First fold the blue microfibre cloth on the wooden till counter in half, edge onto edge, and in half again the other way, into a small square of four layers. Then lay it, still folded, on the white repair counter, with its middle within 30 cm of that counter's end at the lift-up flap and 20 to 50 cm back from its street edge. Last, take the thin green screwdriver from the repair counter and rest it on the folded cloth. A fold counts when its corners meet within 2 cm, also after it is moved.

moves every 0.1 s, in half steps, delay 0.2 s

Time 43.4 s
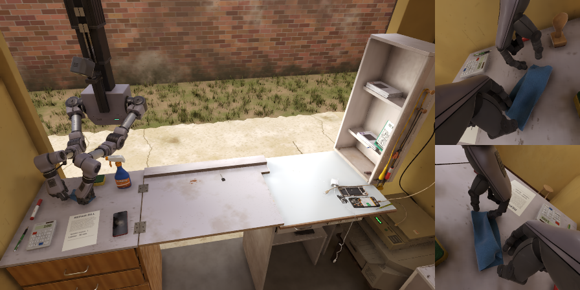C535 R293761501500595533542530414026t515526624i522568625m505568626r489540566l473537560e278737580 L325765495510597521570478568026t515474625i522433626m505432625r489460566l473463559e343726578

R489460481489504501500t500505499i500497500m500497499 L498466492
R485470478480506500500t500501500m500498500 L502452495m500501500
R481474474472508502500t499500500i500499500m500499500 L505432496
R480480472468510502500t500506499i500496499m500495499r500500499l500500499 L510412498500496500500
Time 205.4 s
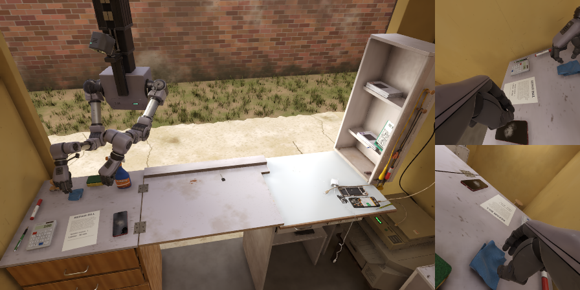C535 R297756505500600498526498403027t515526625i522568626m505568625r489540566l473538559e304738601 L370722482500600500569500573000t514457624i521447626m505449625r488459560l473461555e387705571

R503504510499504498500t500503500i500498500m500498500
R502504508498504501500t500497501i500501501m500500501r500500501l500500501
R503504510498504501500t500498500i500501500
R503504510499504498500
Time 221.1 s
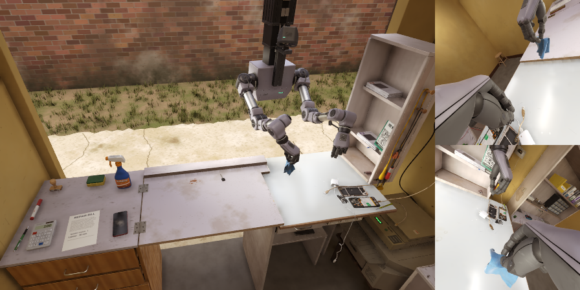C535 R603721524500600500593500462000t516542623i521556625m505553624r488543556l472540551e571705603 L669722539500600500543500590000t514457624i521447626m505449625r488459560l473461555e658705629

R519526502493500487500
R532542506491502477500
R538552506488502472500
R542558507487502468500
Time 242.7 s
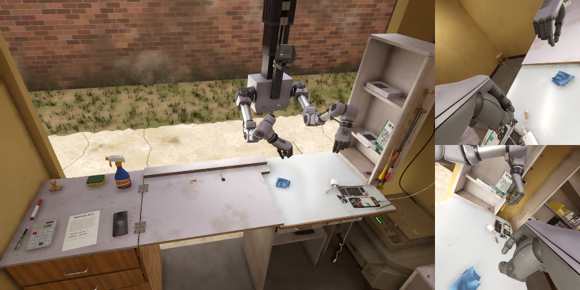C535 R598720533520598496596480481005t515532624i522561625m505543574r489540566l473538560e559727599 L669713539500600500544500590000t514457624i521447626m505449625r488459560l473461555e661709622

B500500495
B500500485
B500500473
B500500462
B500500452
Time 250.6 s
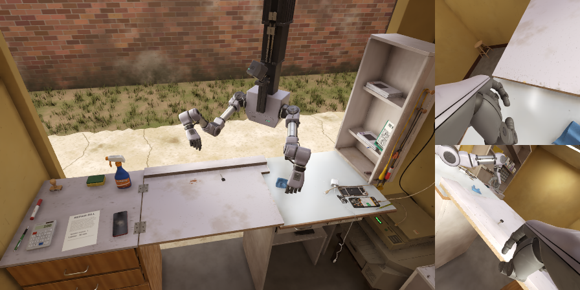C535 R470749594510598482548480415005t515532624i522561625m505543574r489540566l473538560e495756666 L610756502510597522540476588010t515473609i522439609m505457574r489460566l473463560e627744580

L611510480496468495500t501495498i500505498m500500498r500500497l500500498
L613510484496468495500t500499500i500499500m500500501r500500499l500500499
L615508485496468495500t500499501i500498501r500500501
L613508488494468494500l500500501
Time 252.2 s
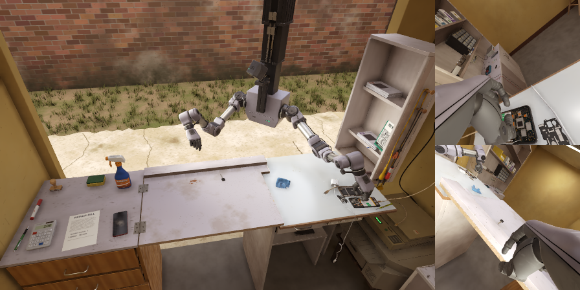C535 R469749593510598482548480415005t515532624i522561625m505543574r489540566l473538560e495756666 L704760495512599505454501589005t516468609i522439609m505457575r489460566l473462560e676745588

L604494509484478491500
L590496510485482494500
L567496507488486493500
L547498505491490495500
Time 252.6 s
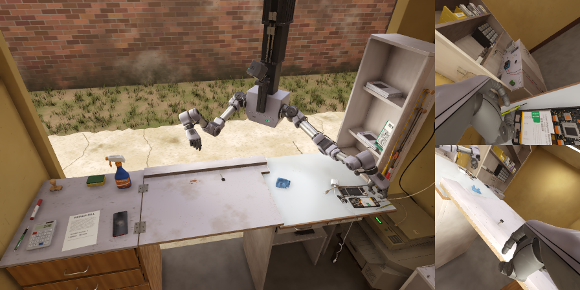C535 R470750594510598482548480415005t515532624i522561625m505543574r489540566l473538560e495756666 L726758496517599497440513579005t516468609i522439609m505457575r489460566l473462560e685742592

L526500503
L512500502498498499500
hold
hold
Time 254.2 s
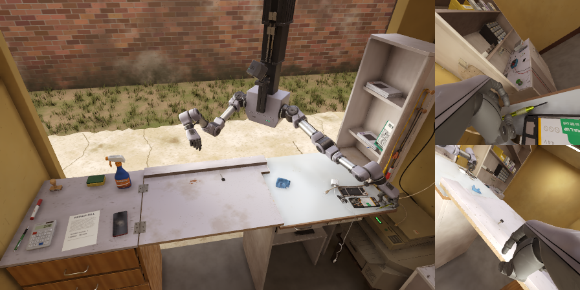C535 R470749593510598482548480415005t515532624i522561625m505543574r489540566l473538560e495756666 L739773490520597490439521577005t516468609i522439609m505457575r489460566l473462560e676737586

hold
hold
hold
Lt500497500i500502500
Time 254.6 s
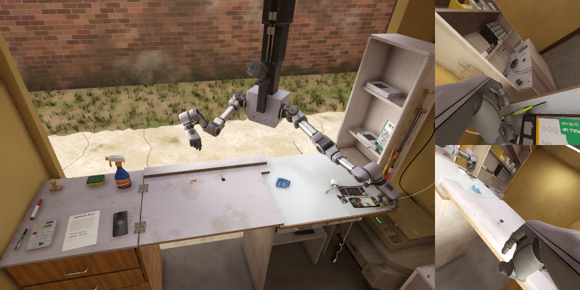C535 R470749593510598482548480415005t515532624i522561625m505543574r489540566l473538560e495756666 L739773490520597490439521577005t515468608i522439609m505457575r489460566l473462560e676738586

Lt500494500i499505500
hold
Li499505500
Lt501497500i500505500
Lt500504501i500501500
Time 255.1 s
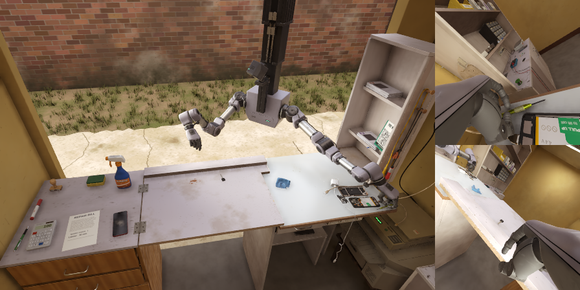C535 R470750593510598482548480415005t515532624i522561625m505543574r489540566l473538560e495756666 L739774490520597490439520577000t515461607i522444610m505457575r489460566l473462560e676738586

Lt501501500i500503498m500500499r500500499l500500499
Lt501498498i500504496m500500497r500500497l500500498
Lt501496498i500505496l500500497
Lm500500497r500500497
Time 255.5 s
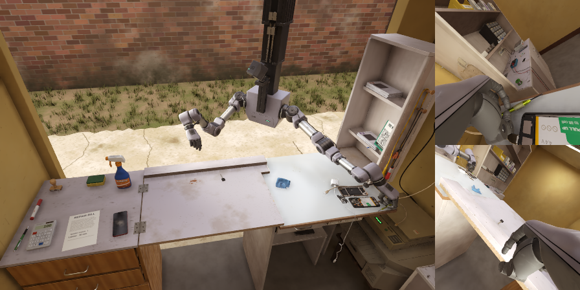C535 R470749593510598482548480415005t515532624i522561625m505543574r489540566l473538560e495756666 L739774490521597490439521577000t516462607i522445610m505457574r489460566l473462559e677738586

Lt500496498i499507497m500500497r500500497l500500498
Lm500500497r500500497l500500498
Lm500500497r500500497l500500498
Lm500500497r500500497l500500498
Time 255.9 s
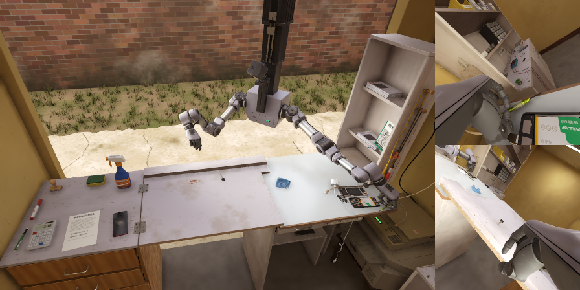C535 R470749593510598482548480415005t515532624i522561625m505543574r489540566l473538560e495756666 L739774490521597490439521577000t516461607i522445609m505457569r489460561l473462556e677738586

hold
L499500502m500500497r500499498l500499498
L499492502
L499486502
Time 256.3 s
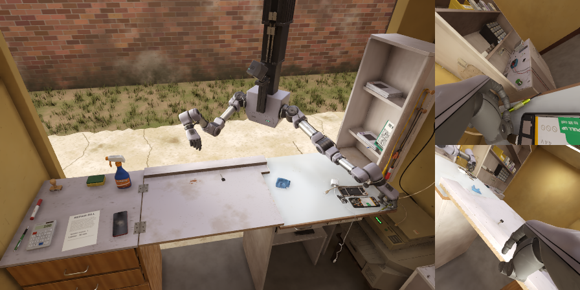C535 R470749593510598482548480415005t515532624i522561625m505543574r489540566l473538560e495756666 L739774490521597490439521577000t515462607i522445609m505457566r489460558l473462554e677738586

L499482502t501494498m500499498r500499498l500499498
L499480502
L499478502
L497468505
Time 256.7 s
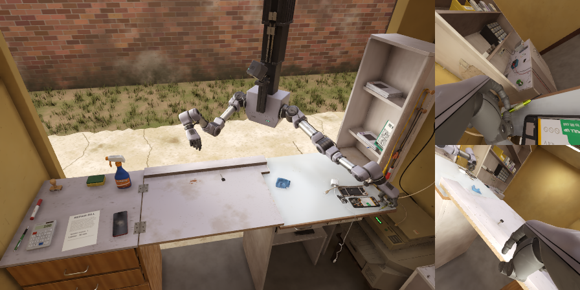C535 R470749593510598482548480415005t515532624i522561625m505543574r489540566l473538560e495756666 L739771491521597490439521577000t515462608i522446610m505456564r488458556l472461551e678739587

L494460506
L494456511
L495460509
L497476505
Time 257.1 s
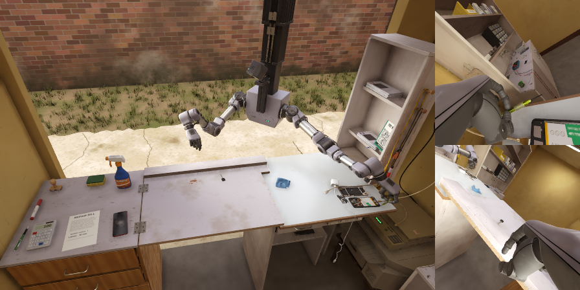C535 R470749594510598482548480415005t515532624i522561625m505543574r489540566l473538560e495756666 L738765492521597490439521577000t515462608i522446610m505456563r488458556l472461551e680739588

hold
hold
hold
R500498500 L500498500
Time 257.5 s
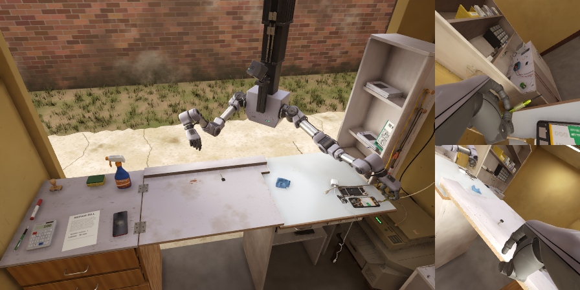C535 R470749594510598482548480415005t515532624i522561625m505543574r489540566l473538560e495756666 L738760493521597490439521577000t515462608i522446610m505456563r488458556l472461551e682739589

R500488500e500490500 L498488499e502490501
R500474500e500476500 L498474499e502476501
R500460500e500462500 L500462500e500460500
R500452500e500454500 L500452500e498454499
R500448500e499450497 L500446500e497450496
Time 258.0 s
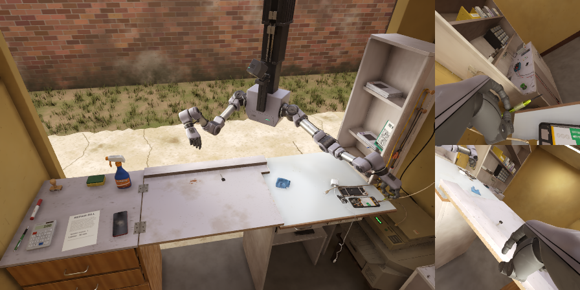C535 R470744594510598482548480415005t515532624i522561625m505543574r489540566l473538560e495751666 L738755493521597490439521577000t515462608i522446610m505456563r488458556l472461551e682735589

R500448500e499452497 L500448500e497452496
R500456500e500456500 L500456500e498456499
R500460500e500458500 L500460500e500458500
R500460500e500460500 L500460500t502493497m500499499r500499500l500499500e500458500
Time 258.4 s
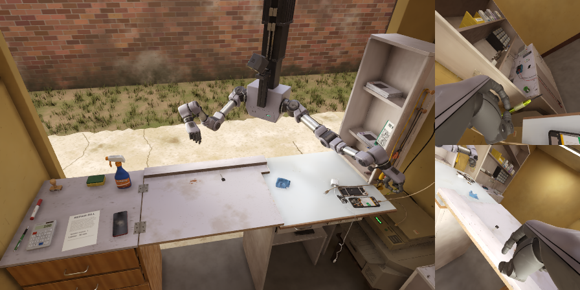C535 R470735594510598482548480415005t515532624i522561625m505543574r489540566l473538560e495744666 L738746493521597490439521577000t515462608i522446610m505456563r488458556l472461551e682727589

R500458500e500458500 L500458500e500458500
R500458500e500458500 L500458500e500456500
R500460500e500458500 L500458500e502456501
R500456500e500456500 L500456500e500456500
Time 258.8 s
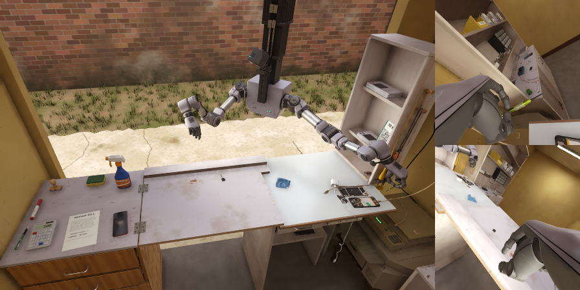C535 R470726594510598482548480415005t515532624i522561625m505543574r489540566l473538560e495735666 L737737493521597490439521577000t515462608i522446610m505455562r488457556l472460551e681718589

R500454500e500456500 L500454500e500456500
R500456500e500456500 L500456500e500456500
R500460500e500458500 L500460500e502458501
R500464500e502460501 L502464501e504458502
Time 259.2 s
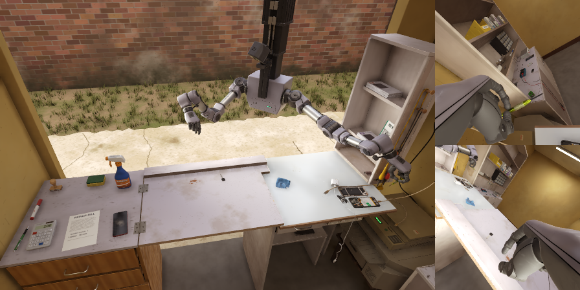C535 R470717594510598482548480415005t515532624i522561625m505543574r489540566l473538560e495726666 L737728493521597490439521577000t515462608i522446610m505455562r488457556l472460551e682709589

R500474500e503470504 L500474500e503468504
L500488500
hold
R500500500
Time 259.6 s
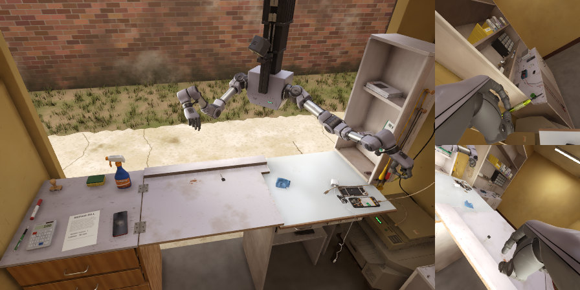C535 R470711594510598482548480415005t515532624i522561625m505543574r489540566l473538560e495717667 L738721493521597490439521577000t515462608i522446610m505455562r488457556l472460551e682700589

hold
hold
L484500496503506499500
L465504490504514500500
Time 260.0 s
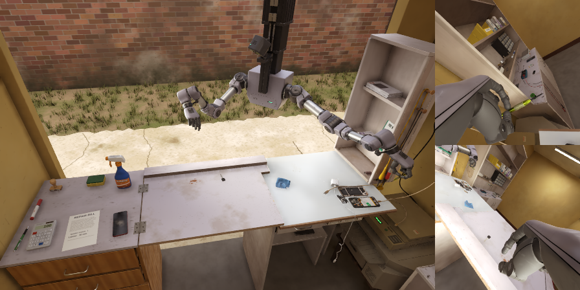C535 R470711594510598482548480415005t515532624i522561625m505543574r489540566l473538560e495717666 L738721493521597490439521577000t515462608i522446610m505455562r488457556l472460551e682701589

L441508484507522499500
L425510482510528499500
L410514481512534499500
L405516483512536499500
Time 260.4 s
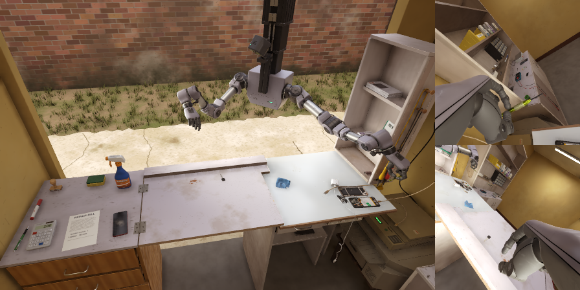C535 R470711594510598482548480415005t515532624i522561625m505543574r489540566l473538560e495717666 L729722490520597491449519584000t515462608i522446610m505455562r488457556l472460551e681702589

L406516488511536501500
L403516491511536501500
L405518494511534501500
L402520497511536501500
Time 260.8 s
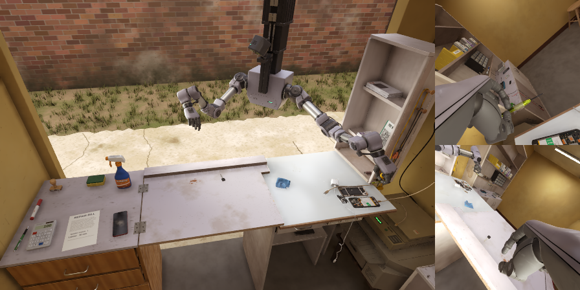C535 R470711594510598482548480415005t515532624i522561625m505543574r489540566l473538560e495717666 L707726487519598494474511596000t515462608i522446610m505455562r488457556l472460551e677708589

L406518502509536500500
L407518504509536500500
L407520509509536500500
L406522511509536500500
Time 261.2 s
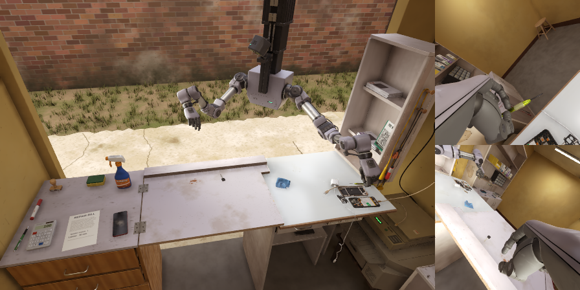C535 R470711594510598482548480415005t515532624i522561625m505543574r489540566l473538560e495717666 L690730487518598496497505600000t515462608i522446610m505455562r488457556l472460551e674711589

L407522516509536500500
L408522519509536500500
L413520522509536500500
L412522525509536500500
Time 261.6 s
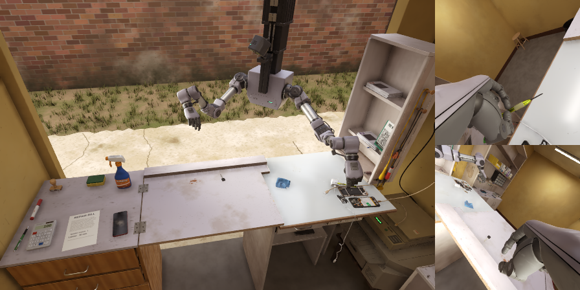C535 R470711594510598482548480415005t515532624i522561625m505543574r489540566l473538560e495717666 L668735491518598498525498597000t515462608i522446610m505455562r488457556l472460551e669717589

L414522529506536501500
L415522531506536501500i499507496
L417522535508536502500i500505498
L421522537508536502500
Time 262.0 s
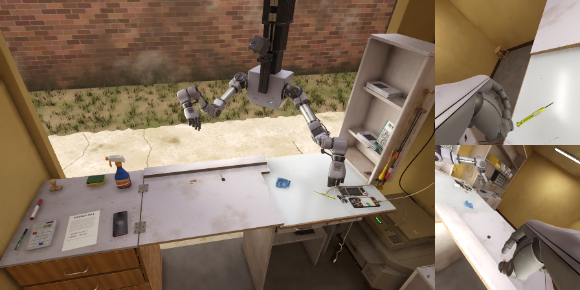C535 R470711594510598482548480415005t515532624i522561625m505543574r489540566l473538560e495717666 L650739496518598498550493586000t516458607i521449608m505455562r488457556l472460551e665723590

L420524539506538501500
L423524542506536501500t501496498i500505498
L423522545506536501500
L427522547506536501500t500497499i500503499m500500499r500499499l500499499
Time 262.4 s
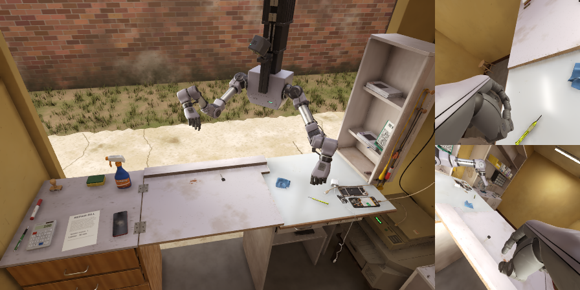C535 R470711594510598482548480415005t515532624i522561625m505543574r489540566l473538560e495717666 L635744503517598497568490572000t516459607i521449608m505455562r488457556l472460551e662726592

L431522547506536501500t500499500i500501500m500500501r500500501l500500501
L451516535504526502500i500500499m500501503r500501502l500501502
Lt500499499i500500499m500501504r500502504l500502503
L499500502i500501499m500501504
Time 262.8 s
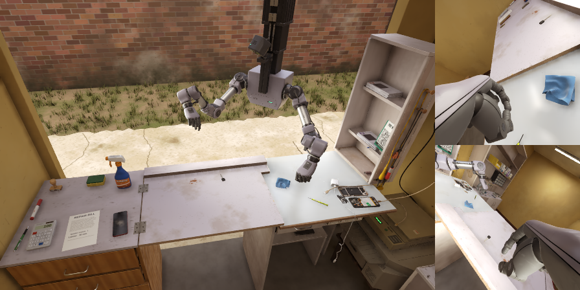C535 R470711594510598482548480415005t515532624i522561625m505543574r489540566l473538560e495717666 L620748514516599497585488551000t515459608i521449609m505455563r488457556l472460552e656732594

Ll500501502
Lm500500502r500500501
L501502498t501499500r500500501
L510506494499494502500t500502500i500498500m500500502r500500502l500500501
